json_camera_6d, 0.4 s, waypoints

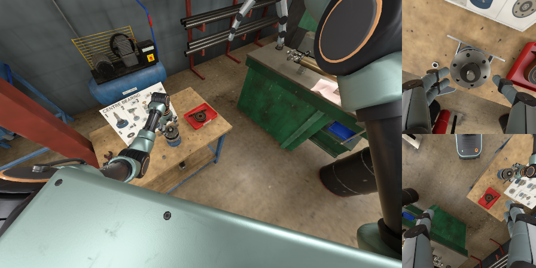R 167 -299 409, 0 54 84, -97 -20 13, 126, tips 0 -75 146, 12 74 147, -12 74 147. L -198 -38 845, -1 54 84, 56 -69 45, 79, tips 0 53 146, 12 -43 146, -12 -44 146. Base. Camera 857, 0 -54 -84
{"right": {"position": [0.167, -0.299, 0.409], "rotation": [-0.244, 0.814, -0.527, -0.970, -0.204, 0.134], "gripper": 0.126, "thumb": [0.000, -0.075, 0.146], "index": [0.012, 0.074, 0.147], "middle": [-0.012, 0.074, 0.147]}, "left": {"position": [-0.198, -0.038, 0.845], "rotation": [-0.828, -0.479, 0.292, 0.561, -0.694, 0.452], "gripper": 0.079, "thumb": [0.000, 0.053, 0.146], "index": [0.012, -0.043, 0.146], "middle": [-0.012, -0.044, 0.146]}, "base": [0.000, 0.000, 0.000]}

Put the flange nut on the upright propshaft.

{"right": {"position": [0.167, -0.299, 0.409], "rotation": [-0.244, 0.813, -0.528, -0.970, -0.204, 0.133], "gripper": 0.126, "thumb": [0.000, -0.075, 0.146], "index": [0.012, 0.074, 0.147], "middle": [-0.012, 0.074, 0.147]}, "left": {"position": [-0.193, -0.041, 0.820], "rotation": [-0.801, -0.508, 0.317, 0.599, -0.669, 0.440], "gripper": 0.051, "thumb": [0.000, 0.039, 0.146], "index": [0.012, -0.028, 0.146], "middle": [-0.012, -0.029, 0.146]}, "base": [0.000, 0.000, 0.000]}
